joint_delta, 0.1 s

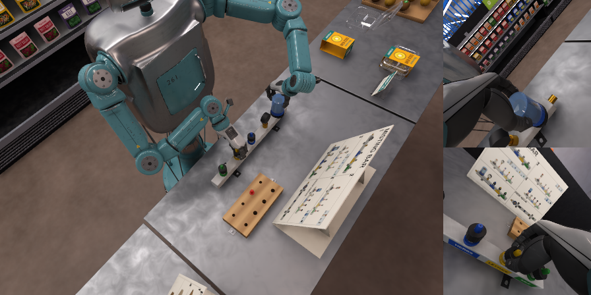R joints 35 13 -66 115 -2 -105 74, 390 -27 90, 0 0 -100, 99 -16 0, 25, tips 15 26 124, 21 66 126, 4 66 125. L joints 81 37 -96 85 104 -105 -141, 388 246 123, 0 0 -100, 98 -20 0, 48, tips 16 -13 125, 22 -77 126, 5 -76 126. Torso joints 400. Base. Camera 775 -449 1049, -39 35 -85, 76 64 -9

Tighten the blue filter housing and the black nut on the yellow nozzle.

R501500500499501499499485t502508499i499494498m500498499 L499501501501499500501485t498489499i499507499m500505499
